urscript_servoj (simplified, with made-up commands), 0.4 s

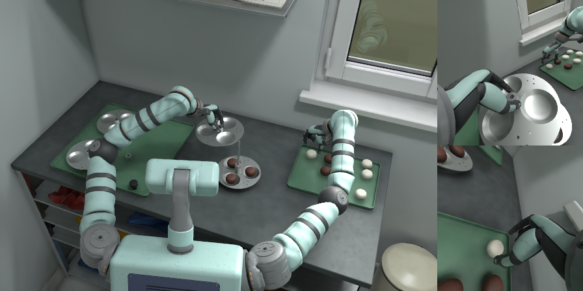R joints 94 63 -28 46 121 -104 -11, 726 -381 59, 0 0 -100, 71 71 0, 36, tips 12 5 104, 13 72 105, 5 37 62. L joints 121 45 -51 84 111 -90 88, 614 -49 212, -13 -44 -89, -95 30 -1, 7, tips 13 -25 104, 13 -53 105, 6 -37 53. Torso joints 66. Base. Camera -476 -177 1155, 73 9 -68, 12 -99 0
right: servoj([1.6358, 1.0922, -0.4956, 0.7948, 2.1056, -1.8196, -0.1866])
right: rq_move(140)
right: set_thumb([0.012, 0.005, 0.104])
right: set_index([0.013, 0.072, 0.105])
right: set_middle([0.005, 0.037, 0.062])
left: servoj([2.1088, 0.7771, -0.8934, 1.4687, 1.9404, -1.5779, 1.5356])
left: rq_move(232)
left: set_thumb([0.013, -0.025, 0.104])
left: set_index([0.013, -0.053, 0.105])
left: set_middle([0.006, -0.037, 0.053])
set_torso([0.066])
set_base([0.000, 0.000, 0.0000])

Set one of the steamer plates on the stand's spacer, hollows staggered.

right: servoj([1.6360, 1.0916, -0.4962, 0.7961, 2.1050, -1.8191, -0.1852])
right: rq_move(139)
right: set_thumb([0.012, 0.006, 0.104])
right: set_index([0.013, 0.073, 0.105])
right: set_middle([0.005, 0.037, 0.061])
left: servoj([2.1745, 0.6339, -0.9384, 1.4182, 1.8752, -1.5588, 1.5784])
left: rq_move(255)
left: set_thumb([0.013, -0.035, 0.101])
left: set_index([0.014, -0.044, 0.102])
set_base([0.000, 0.000, 0.0001])
